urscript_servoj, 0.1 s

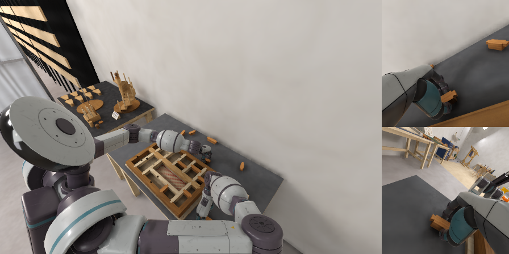R joints 111 51 -121 110 107 -84 -132, 470 -274 808, -1 0 -100, -100 -10 1, 19, tips 21 39 153, 34 77 154, 9 78 154. L joints 87 25 -85 88 30 -75 80, 807 2 810, 0 0 -100, -99 -17 0, 19, tips 21 -38 153, 34 -77 154, 9 -78 154. Torso joints 481. Base. Camera 135 -567 1848, 53 57 -63, 69 -72 -6
servoj([1.9287, 0.8906, -2.1070, 1.9267, 1.8665, -1.4604, -2.3052]) # right
rq_move(215) # right
set_thumb([0.021, 0.039, 0.153]) # right
set_index([0.034, 0.077, 0.154]) # right
set_middle([0.009, 0.078, 0.154]) # right
servoj([1.5230, 0.4346, -1.4835, 1.5408, 0.5281, -1.3066, 1.4014]) # left
rq_move(215) # left
set_thumb([0.021, -0.038, 0.153]) # left
set_index([0.034, -0.077, 0.154]) # left
set_middle([0.009, -0.078, 0.154]) # left
set_torso([0.481])
set_base([0.000, 0.000, 0.0000])

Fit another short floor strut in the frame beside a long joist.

servoj([1.9297, 0.8916, -2.1059, 1.9283, 1.8670, -1.4620, -2.3041]) # right
rq_move(247) # right
set_thumb([0.023, 0.056, 0.148]) # right
set_index([0.033, 0.068, 0.151]) # right
set_middle([0.009, 0.070, 0.151]) # right
servoj([1.5320, 0.4390, -1.4734, 1.5556, 0.5380, -1.3233, 1.3947]) # left
rq_move(247) # left
set_thumb([0.023, -0.054, 0.148]) # left
set_index([0.032, -0.068, 0.151]) # left
set_middle([0.008, -0.070, 0.151]) # left
set_base([0.000, 0.000, -0.0001])
